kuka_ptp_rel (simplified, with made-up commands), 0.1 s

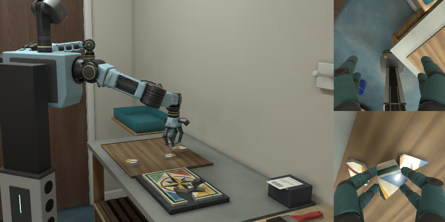R joints 0 72 -13 92 -110 79 21, 399 -489 78, 0 0 -100, -97 25 0, 40, tips 18 -28 130, 19 29 131, -19 28 131, -19 -27 131. L joints 100 20 -87 79 -82 98 -30, 511 54 328, 0 0 -100, 0 -100 0, 112, tips 19 66 131, 19 -66 131, -19 -66 131, -19 66 131. Torso joints 831. Base. Camera -1296 -1051 636, 92 33 -22, 34 -94 2

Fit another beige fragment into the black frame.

R: PTP_REL {A1 0.32, A2 -1.85, A3 3.18, A4 -3.00, A5 -1.31, A6 2.08, A7 -2.67}
R: GRIP(25.7)
L: PTP_REL {A1 -0.05, A2 0.01, A3 -0.03, A4 0.05, A5 -0.04, A6 -0.06, A7 0.03}
